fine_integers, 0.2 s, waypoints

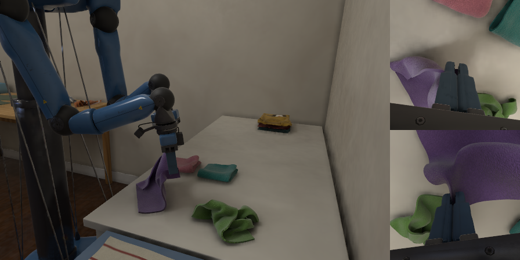R 549 -89 921, 16 0 -99, -47 88 -7, 5. L 469 58 949, 20 0 -98, 95 24 20, 5. Base. Camera 898 -823 1287, -34 90 -28, 93 36 2
54899,-8899,92067,-7284,28911,-525,469,46858,5807,94851,18311,23434,1843,457,0,0,0

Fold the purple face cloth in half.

54368,-9683,94922,-5754,28680,-552,0,47806,6102,96807,18698,22644,2356,0,0,3,-2
